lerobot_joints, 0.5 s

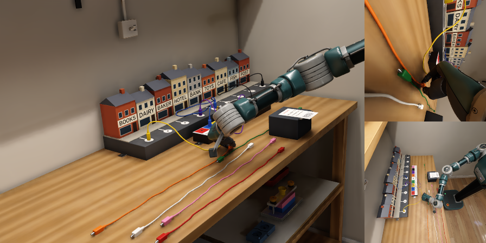R joints 64 -13 -95 52 20 -103 59, 576 80 14, -6 -70 -72, 100 -9 0, 0, tips 6 38 123, 17 56 126, 6 43 68, -10 41 60, -21 40 55. Torso joints 694. Base. Camera -161 1148 550, 62 -71 -32, -77 -64 -8
{"j1.pos": 63.8, "j2.pos": -13.3, "j3.pos": -94.7, "j4.pos": 52.0, "j5.pos": 19.6, "j6.pos": -102.9, "j7.pos": 59.3, "grip.pos": 0, "thumb_x.pos": 6.4, "thumb_y.pos": 38.4, "thumb_z.pos": 123.0, "index_x.pos": 16.5, "index_y.pos": 55.8, "index_z.pos": 126.0, "middle_x.pos": 6.3, "middle_y.pos": 43.3, "middle_z.pos": 68.2, "ring_x.pos": -10.0, "ring_y.pos": 40.6, "ring_z.pos": 60.1, "little_x.pos": -20.8, "little_y.pos": 39.8, "little_z.pos": 54.7, "t1.pos": 694.1, "forward.pos": 0.0, "left.pos": 0.0, "turn_left.pos": 0.0}

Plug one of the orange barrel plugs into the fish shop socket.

{"j1.pos": 63.8, "j2.pos": -13.1, "j3.pos": -94.6, "j4.pos": 52.5, "j5.pos": 19.7, "j6.pos": -103.2, "j7.pos": 59.3, "grip.pos": 0, "thumb_x.pos": 19.4, "thumb_y.pos": 67.4, "thumb_z.pos": 109.9, "index_x.pos": 22.3, "index_y.pos": 23.8, "index_z.pos": 108.4, "middle_x.pos": 6.4, "middle_y.pos": 44.5, "middle_z.pos": 62.5, "ring_x.pos": -10.0, "ring_y.pos": 42.2, "ring_z.pos": 56.0, "little_x.pos": -21.4, "little_y.pos": 41.5, "little_z.pos": 51.0, "t1.pos": 694.0, "forward.pos": -0.1, "left.pos": -0.1, "turn_left.pos": 0.0}
